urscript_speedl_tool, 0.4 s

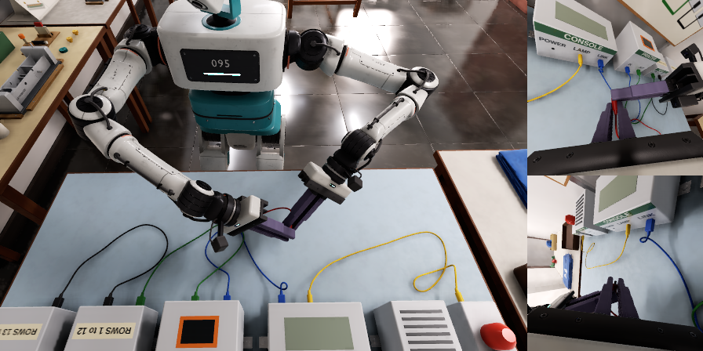R 54 642 264, 77 64 -4, -64 77 4, 11. L 64 644 293, -58 67 -46, -77 -64 4, 11. Base. Camera 1544, -1 82 57, 100 1 0

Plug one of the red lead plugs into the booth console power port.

speedl(in_tool([0.000, 0.000, 0.000, 0.00, 0.00, 0.00]), a=5) # right
rq_move(196) # right
speedl(in_tool([0.000, 0.000, 0.000, 0.00, 0.00, 0.00]), a=5) # left
rq_move(255) # left
set_base([0.000, 0.000, 0.000])
